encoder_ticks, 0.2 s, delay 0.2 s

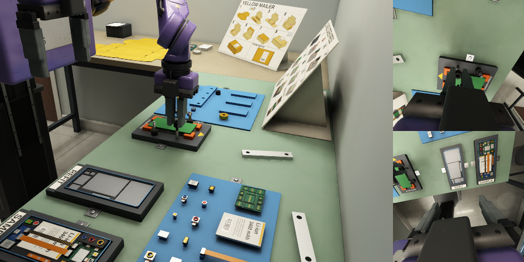R joints 158 66 46 123 81 116 -170, 381 -272 259, 0 0 -100, 0 -100 0, 94. L joints 123 -6 44 83 -24 -65 -13, 491 -36 67, 0 1 -100, -100 -1 0, 17. Torso joints 698. Base. Camera 767 -700 411, -28 84 -46, 94 34 4
3843,2804,2568,3453,2972,3371,109,94,3449,1985,2550,2991,1777,1304,1898,17,698,0,0,2048

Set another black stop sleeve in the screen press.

3843,2804,2568,3453,2972,3371,109,94,3440,1981,2545,2990,1769,1315,1896,0,698,0,0,2048
